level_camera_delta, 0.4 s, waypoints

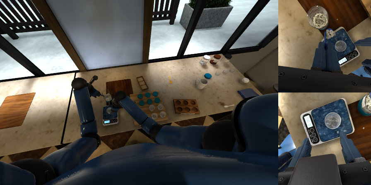R -214 763 328, -42 91 -1, -1 0 100, 66. L -316 666 411, 8 95 29, 81 10 -57, 6. Base. Head -10 57. Camera 922, 0 84 54, 100 0 0

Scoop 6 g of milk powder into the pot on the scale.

R500500500 L518553441503500497494 B500500500 E500500
